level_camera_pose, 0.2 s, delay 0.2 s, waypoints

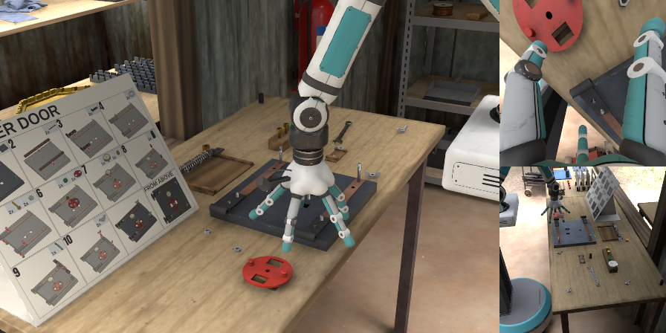R 100 639 1019, 0 100 0, 51 -1 86, 158, tips 0 -90 147, 109 -35 133, 53 72 147, -52 72 147, -108 -35 134. Base. Camera 704, -1 44 90, 100 3 0
R525660505500600500551499586158t500500500i500500500m500500500r500500500l500500500 B500500500

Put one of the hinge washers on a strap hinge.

R529652520500600501551500586138t500515500i504499496m492490500r508489500l496499496
